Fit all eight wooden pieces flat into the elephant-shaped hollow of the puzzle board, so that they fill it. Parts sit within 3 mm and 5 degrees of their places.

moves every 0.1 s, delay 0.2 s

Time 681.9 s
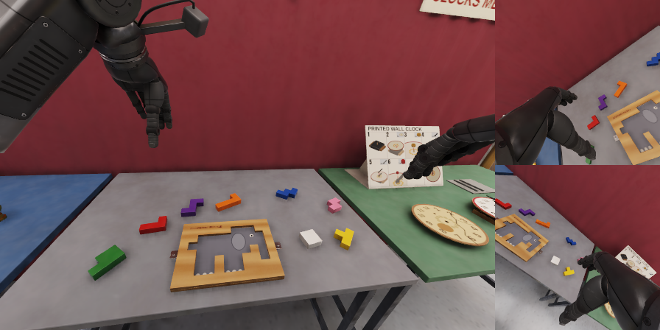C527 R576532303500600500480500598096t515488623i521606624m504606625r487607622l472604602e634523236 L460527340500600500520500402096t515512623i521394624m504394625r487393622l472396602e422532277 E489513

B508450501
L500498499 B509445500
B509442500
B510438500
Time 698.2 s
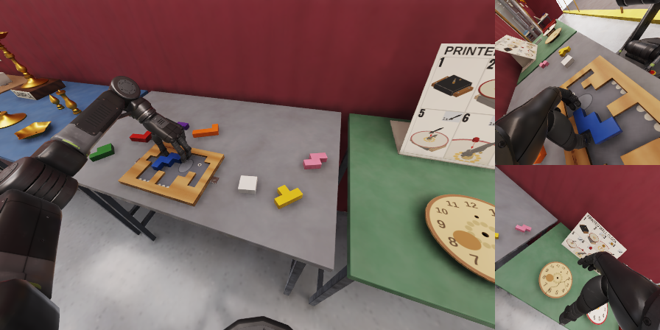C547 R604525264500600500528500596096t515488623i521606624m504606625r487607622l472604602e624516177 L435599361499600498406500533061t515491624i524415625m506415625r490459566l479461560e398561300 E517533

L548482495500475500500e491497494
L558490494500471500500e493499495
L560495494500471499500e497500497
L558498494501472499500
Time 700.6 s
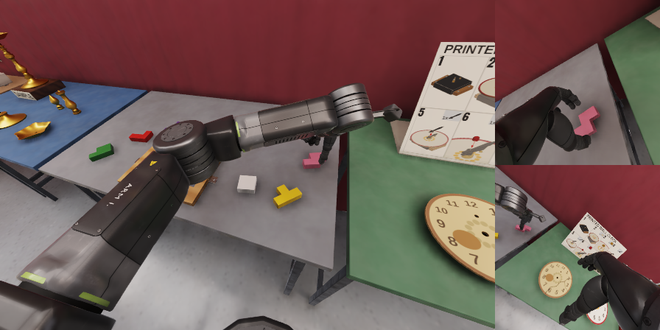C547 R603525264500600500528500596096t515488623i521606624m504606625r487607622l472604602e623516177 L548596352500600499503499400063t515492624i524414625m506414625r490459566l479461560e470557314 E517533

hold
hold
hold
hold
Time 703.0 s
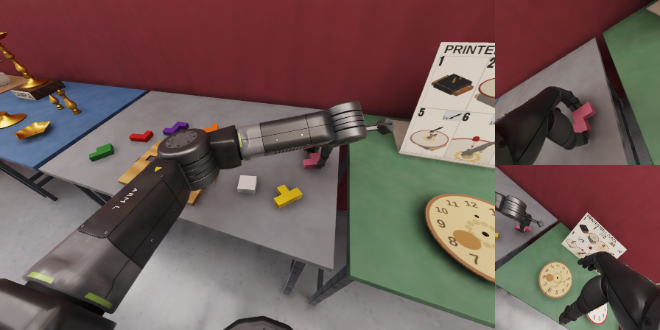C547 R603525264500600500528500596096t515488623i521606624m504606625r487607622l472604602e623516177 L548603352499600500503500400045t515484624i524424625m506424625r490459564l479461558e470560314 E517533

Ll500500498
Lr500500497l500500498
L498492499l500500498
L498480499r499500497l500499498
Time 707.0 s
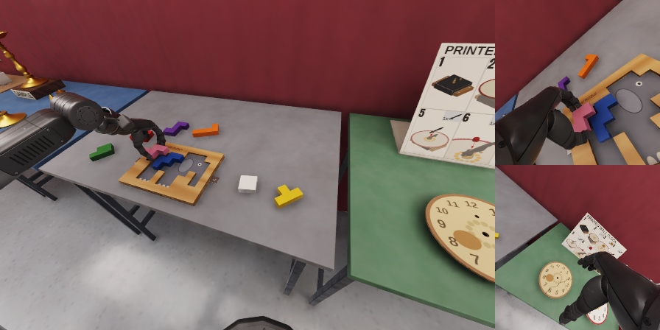C547 R604525264500600500528500596096t515488623i521606624m504606625r487607622l472604602e624516178 L419595363501600498466499406044t514483624i523424625m506424625r490457556l478458551e374553272 E517533

hold
L501499500500499500500
L501500500
L501501500499499499500
L501503500
L500504499
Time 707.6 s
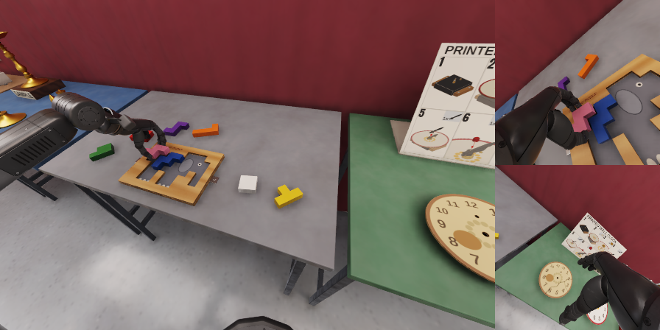C547 R604525264500600500528500596096t515488623i521606624m504606625r487607622l472604602e624516178 L419596364501600498467498406044t514483624i523424625m506424625r490457556l478458551e374553273 E517533

L500505498
L500505498
L501505499
L501504499
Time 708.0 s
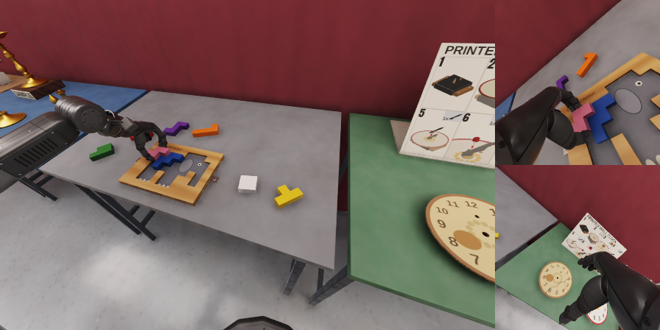C547 R604525264500600500528500596096t515488623i521606624m504606625r487607622l472604602e624516178 L419598363502600497467498405044t514483624i523424625m506424625r490457556l478458551e374554273 E517533

L501504499
L500504499
hold
hold
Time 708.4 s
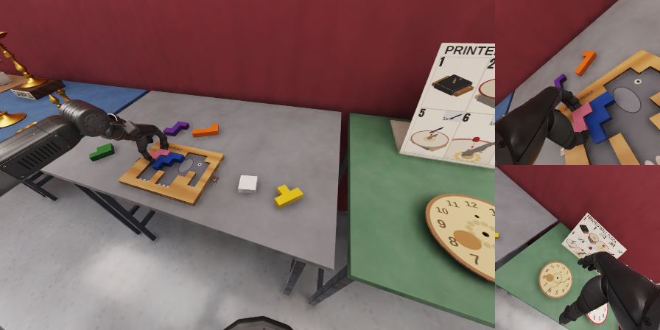C547 R604525264500600500528500596096t515488623i521606624m504606625r487607622l472604602e624516178 L420600363502600497467498405044t514483624i523424625m506424625r490457556l478458551e374554273 E517533

L500499499
hold
hold
Lt501491499i500505499m500504499
Lt501500500i500501500m500501500
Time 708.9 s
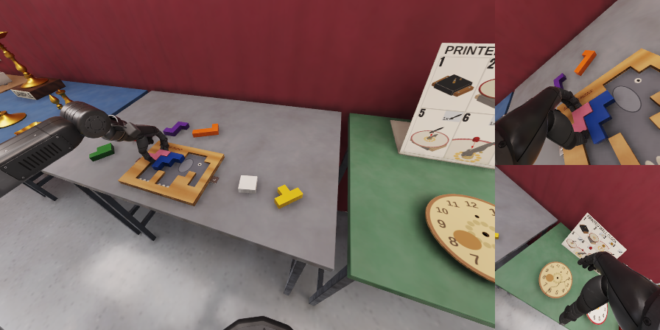C547 R604525264500600500528500596096t515488623i521606624m504606625r487607622l472604602e624516178 L419601363502600497467498405045t514484624i523424625m506424625r490457556l478458551e374554272 E517533

Lt500501500i500499500m500499500
Lt500501500i500498500m500498500
Lt500502500i500498500m500498500
Lt500502500i500497500m500497500
Lt500505500i500494500m500493500r500500503l501502502
Lm500494500r500501504l500501502
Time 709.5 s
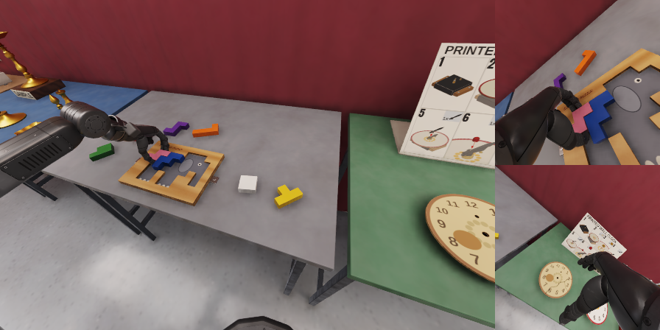C547 R604525264500600500528500596096t515488623i521606624m504606625r487607622l472604602e624516178 L419601363502600497467498405050t514486624i524422626m506422625r490457556l478458551e374554272 E517533

Lt501503500r500502507l500502505
hold
Lr500499503
Lr500500502l501500502
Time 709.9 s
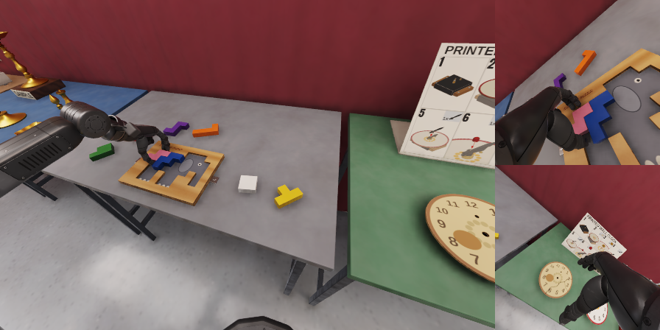C547 R604525264500600500528500596096t515488623i521606624m504606625r487607622l472604602e624516178 L419601363502600497467498405059t515490624i524416626m506416625r490459562l478460555e374554272 E517533

Lr500500502
Ll501500502
Lr500501501l500500502
L500497500t500497500i500503500m500503500r500501501
L501488500500499500500t500491500i500508500m500508500
L505479503501497500500t500498500i500501500m500501500
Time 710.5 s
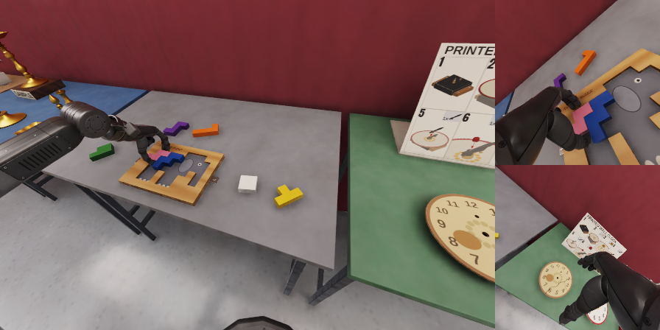C547 R604525264500600500528500596096t515488623i521606624m504606625r487607622l472604602e624516178 L419601363502600497467498405060t515491624i524416626m506416625r490460566l478461559e374554272 E517533

L519476516501493501500t500493499i500503499m500503499r500500499l501500499
L533480530500489501500t500497500i500505500m500504500r501500500l501500500e524503539
L543487539500486501500t500496500i500505500r500500501
L545494542501485501500t500497500i500504500m500504500r500500501
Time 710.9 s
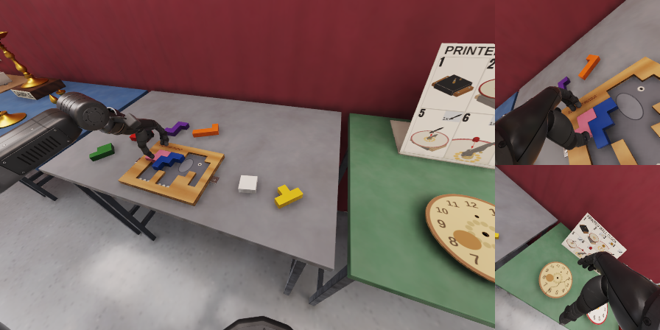C547 R604525264500600500528500596096t515488623i521606624m504606625r487607622l472604602e624516178 L424594368501600498474499404047t515484624i524422625m506421625r490460566l479461559e379555281 E517533

L546499542501485501500t500496500r500500499
L545500541502486501500t501489498i500505499m500505499r500500497l500500498
L542503537502487501500t500499500i500501500m500501500r499500500l500500501
L537507532501488501500t499503501i500499501r500500501l500500501
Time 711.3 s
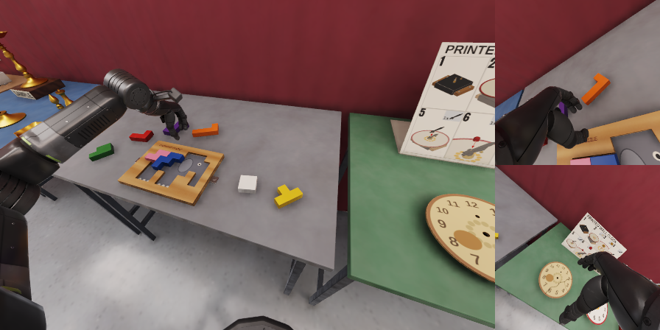C547 R604525264500600500528500596096t515488623i521606624m504606625r487607622l472604602e624516177 L441592384501600498494498400038t515479624i524427625m506426625r490460566l479461559e396556299 E517533

L525511522501491501500t499505501i500498501
L514512512501494501500i500499500
L504511504501497500500e507501503
L501508501
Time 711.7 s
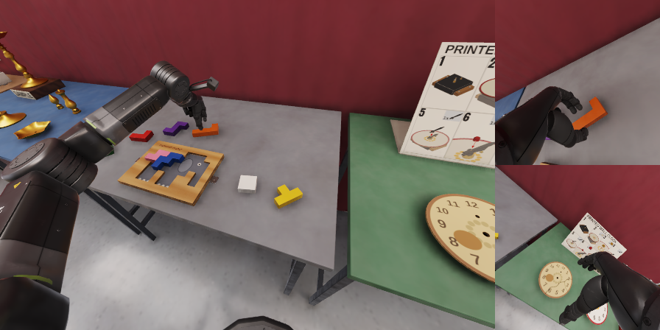C547 R603525264500600500528500596096t515488623i521606624m504606625r487607622l472604602e624516177 L454595396500600499508499400038t515479624i524427626m506427625r490460566l479461560e410558308 E517533

L498505500
L499503499
hold
hold
